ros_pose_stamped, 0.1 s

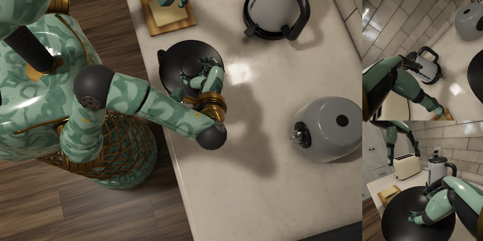R 356 -79 252, -35 68 -64, 89 45 -1, 30, tips 12 11 105, 12 69 105, 5 38 53. L 415 47 308, 0 0 -100, -100 0 0, 81, tips 13 10 103, 18 -89 104, 3 -89 105. Camera 255 -350 933, 6 23 -97, 96 -27 -1
right_pose: {position: {x: 0.3556, y: -0.0793, z: 0.2515}, orientation: {x: -0.475, y: -0.771, z: -0.218, w: 0.364}}
right_gripper: {position: 0.0303}
right_thumb: {thumb_x: 0.0125, thumb_y: 0.0105, thumb_z: 0.1047}
right_index: {index_x: 0.0122, index_y: 0.0687, index_z: 0.1055}
right_middle: {middle_x: 0.0053, middle_y: 0.0381, middle_z: 0.0529}
left_pose: {position: {x: 0.4151, y: 0.0474, z: 0.3083}, orientation: {x: -0.707, y: 0.707, z: 0.001, w: 0.000}}
left_gripper: {position: 0.0806}
left_thumb: {thumb_x: 0.0127, thumb_y: 0.0103, thumb_z: 0.1033}
left_index: {index_x: 0.0178, index_y: -0.0890, index_z: 0.1043}
left_middle: {middle_x: 0.0035, middle_y: -0.0895, middle_z: 0.1053}

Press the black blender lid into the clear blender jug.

right_pose: {position: {x: 0.3550, y: -0.0797, z: 0.2472}, orientation: {x: -0.476, y: -0.774, z: -0.214, w: 0.359}}
right_gripper: {position: 0.0149}
right_thumb: {thumb_x: 0.0136, thumb_y: 0.0299, thumb_z: 0.1016}
right_index: {index_x: 0.0142, index_y: 0.0490, index_z: 0.1025}
right_middle: {middle_x: 0.0053, middle_y: 0.0381, middle_z: 0.0528}
left_pose: {position: {x: 0.4152, y: 0.0477, z: 0.3083}, orientation: {x: -0.707, y: 0.707, z: 0.001, w: 0.000}}
